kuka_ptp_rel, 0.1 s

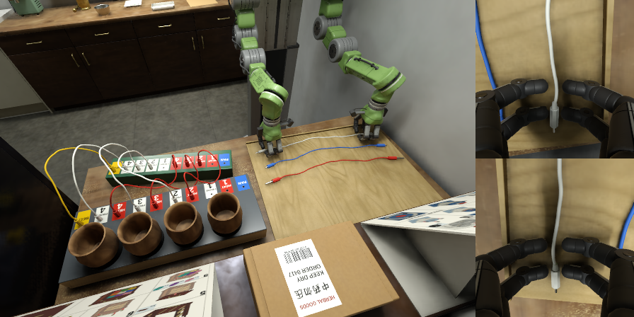R joints 1 -1 66 36 44 -126 34, 554 -204 866, 0 0 -100, 99 16 0, 15, tips 18 -15 131, 18 16 130, -18 16 131, -18 -16 131. L joints 1 0 66 35 44 -125 33, 557 201 866, 0 0 -100, -98 18 0, 15, tips 18 15 131, 18 -15 130, -18 -15 130, -18 16 130. Torso joints 718. Base. Camera 1165 -421 1544, -66 9 -75, 19 98 -4

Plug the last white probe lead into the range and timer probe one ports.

R: PTP_REL {A1 0.00, A2 0.15, A3 -0.17, A4 -0.08, A5 -0.07, A6 0.12, A7 -0.07}
R: GRIP(14.7)
L: PTP_REL {A1 0.00, A2 0.12, A3 -0.09, A4 -0.08, A5 -0.03, A6 0.04, A7 -0.02}
L: GRIP(14.5)
